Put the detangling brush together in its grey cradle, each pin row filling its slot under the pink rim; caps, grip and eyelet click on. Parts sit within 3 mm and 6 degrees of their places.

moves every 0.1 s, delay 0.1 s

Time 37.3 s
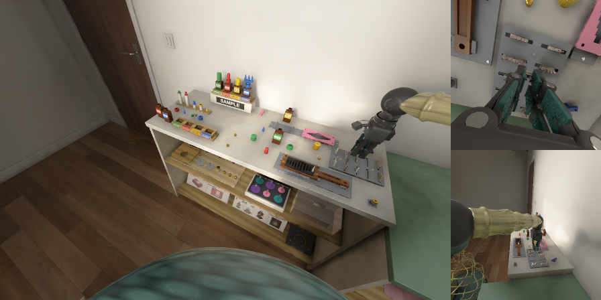C545 R632632371501600500549500587012e671542261 E510545

R447502499e488489522
R447502500e487490524
R447503500e485489526
R447503499500499501500e483489527
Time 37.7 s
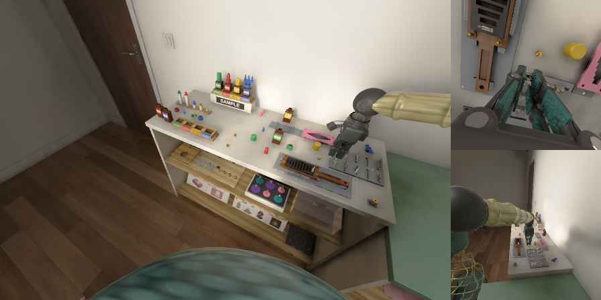C545 R609633370501600500549499587012e666537271 E510545

R447502499e481489528
R448503499e480490529
R451504500e479491529
R455504500e479493527
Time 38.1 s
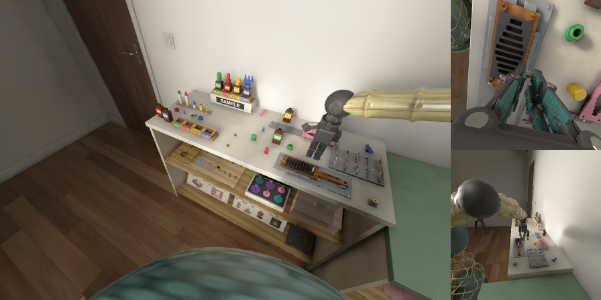C545 R586634370501600500548500588012e657531284 E510545

R463505500e482496523
R472507499e486498518
R485508500e492501512
R494508500e497503506
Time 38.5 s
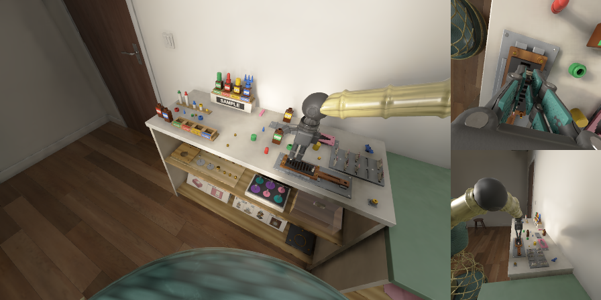C545 R570636370501600500548500588012e649528294 E510545

R499505500
hold
R500499500
hold
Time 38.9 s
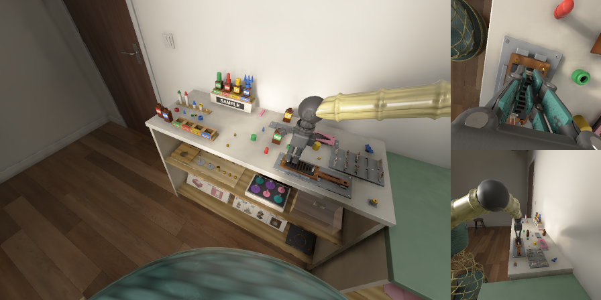C545 R568639370500600500548500588012e648529296 E510545

hold
R500500499
R501501499
R500502499
hold
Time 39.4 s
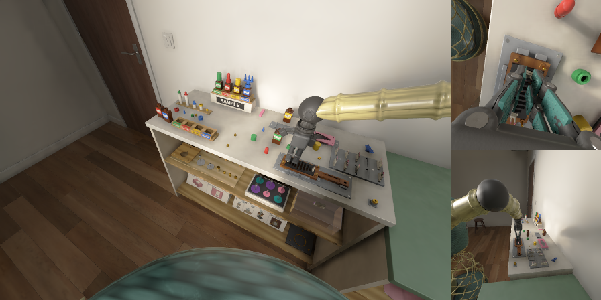C545 R568639370500600500548500588012e648529296 E510545

R499502500
R500503500
hold
hold
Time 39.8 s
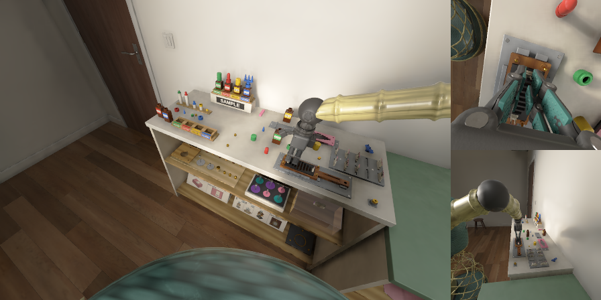C545 R568640370500600500548500588012e648530296 E510545

hold
R499503500
R499507500
R500506500
R500503500500500500510
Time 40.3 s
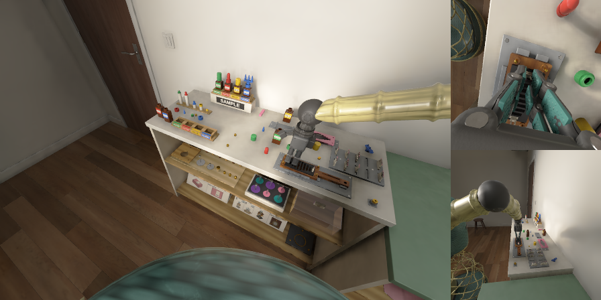C545 R568642370500600500548500588012e648530297 E510545

R500501500500500500505
hold
hold
R500499499
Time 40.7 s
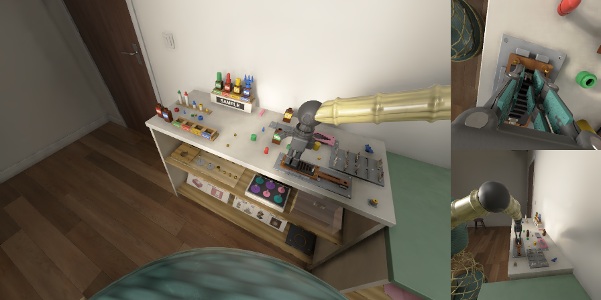C545 R568643370500600500548500588017e648531297 E510545

R500494499
R500488500
R502479500e504494491
R509473499500500500507e508494485
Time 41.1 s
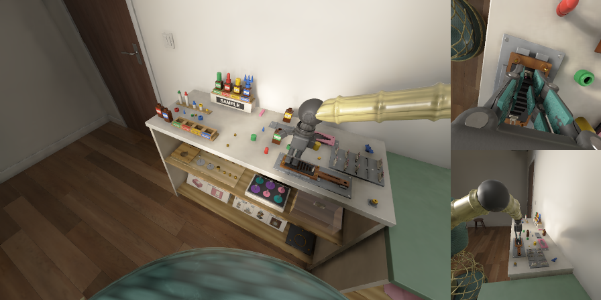C545 R568640370500600500548500588017e648529296 E510545

R527480497e516499476
R544493495500500500515e524508469
R553500494e526513466
R553501495500500499507e524513467
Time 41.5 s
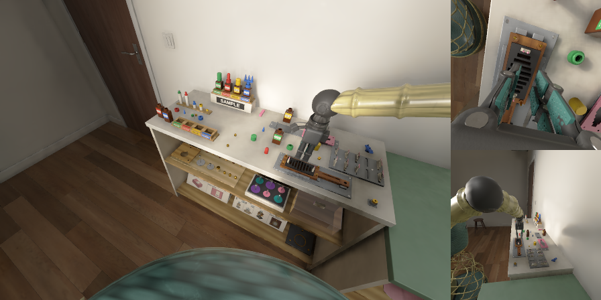C545 R580633368500600500548500588032e656530286 E510545

R551501495e522514468
R551500494e520514468
R553501494e519515468
R553502494e517515469
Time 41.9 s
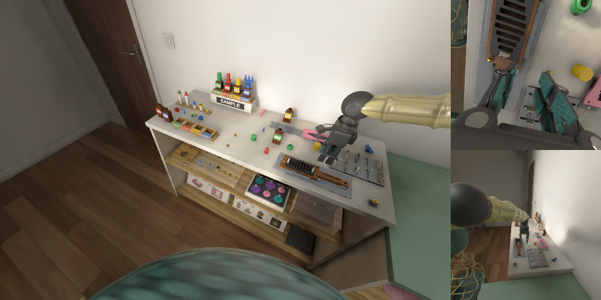C545 R603633366500600500548500588039e666536271 E510545

R549502495e514514473
R545501495499501499503e512513476
R537502496
R529504497
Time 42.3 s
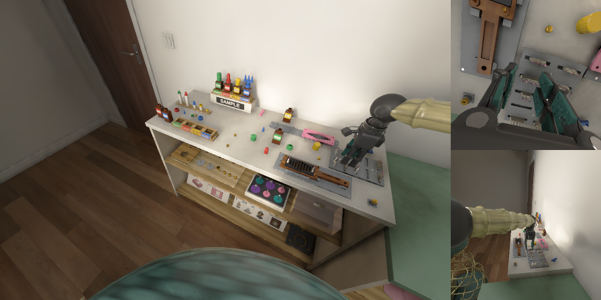C545 R625634364500600500549500587041e672543258 E510545

R518506499
R508505499
R502503500
hold
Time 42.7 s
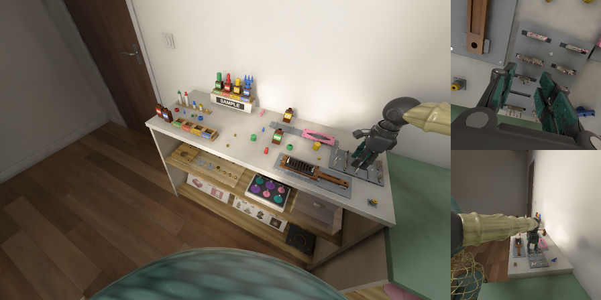C545 R634636363500600499549500587042e674545254 E510545

hold
hold
R499502499
R498506499
R498510499501499501500
